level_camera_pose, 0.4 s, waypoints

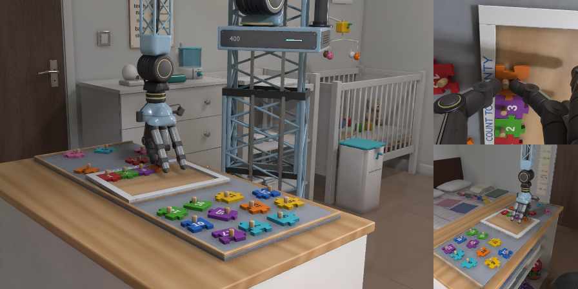R -178 431 1588, 0 100 0, 60 0 -80, 11, tips 0 -19 176, 30 103 173, 0 15 178, -30 103 173. Base. Camera 480, 0 24 97, 100 -1 0
R455608647500600500560500420011t500500500i500500500m500500500r500500500 B500500500

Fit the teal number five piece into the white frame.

R459599643500600500554500416023t500495500i500515488m500507500r500515488
